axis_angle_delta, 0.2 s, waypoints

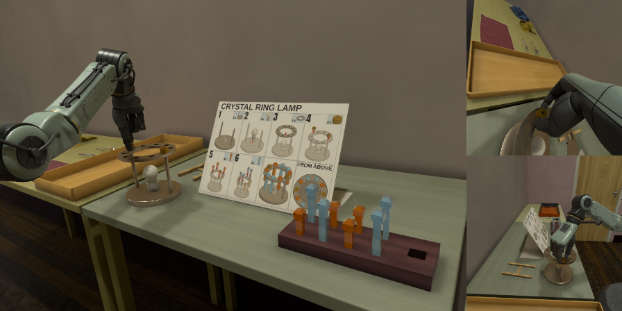R 636 453 162, -1 0 -100, 50 87 0, 12, tips 19 34 148, 21 76 150, 8 54 84, -14 51 74. Base. Camera 297 -530 397, 56 77 -29, 79 -61 -9

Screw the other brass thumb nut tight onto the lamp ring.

position: 0.0 0.0 0.1; gripper: 0.5; thumb: -1.7 0.6 0.0; index: 1.7 -0.5 0.0; middle: 0.0 0.0 -0.1; ring: 0.0 0.0 -0.1
base: 0.0 0.0 0.0
